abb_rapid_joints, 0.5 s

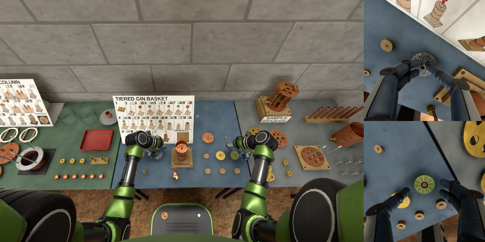R joints 24 -6 100 39 -89 97, 429 -299 47, -1 -1 -100, -49 -87 2, 59, tips 0 -38 145, 12 38 147, -12 37 146. L joints -4 -8 100 34 -73 115, 439 137 34, 0 2 -100, 43 -90 -2, 16, tips 0 17 145, 12 -16 147, -12 -16 146. Torso joints 741. Base. Head 0 58. Camera 101 0 912, 53 0 -85, 0 -100 0
T_ROB_R: MoveAbsJ [23.6,-5.9,99.9,38.9,-89.4,97.0], vmax, fine, tool0;
T_ROB_R: g_MoveTo 58.6;
T_ROB_R: Set_thumb [0.0,-37.9,145.0];
T_ROB_R: Set_index [11.5,38.2,146.6];
T_ROB_R: Set_middle [-11.5,37.4,146.2];
T_ROB_L: MoveAbsJ [-4.3,-8.0,99.8,34.4,-72.9,115.1], vmax, fine, tool0;
T_ROB_L: g_MoveTo 15.8;
T_ROB_L: Set_thumb [0.0,16.7,145.5];
T_ROB_L: Set_index [11.5,-16.0,146.7];
T_ROB_L: Set_middle [-11.5,-16.4,146.4];
Set_torso [741.0];
Set_base [0.0,0.0,0.0];
Set_head [0.0,58.0];

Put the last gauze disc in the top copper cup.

T_ROB_R: g_MoveTo 60.6;
T_ROB_R: Set_thumb [0.0,-39.3,144.9];
T_ROB_R: Set_index [11.5,38.6,146.6];
T_ROB_R: Set_middle [-11.5,38.0,146.2];
T_ROB_L: MoveAbsJ [-4.3,-7.9,98.9,34.6,-72.2,114.7], vmax, fine, tool0;
T_ROB_L: g_MoveTo 16.0;
T_ROB_L: Set_thumb [0.0,17.0,145.6];
T_ROB_L: Set_index [11.5,-16.4,146.8];
T_ROB_L: Set_middle [-11.5,-16.2,146.1];
Set_base [0.1,-0.1,0.0];
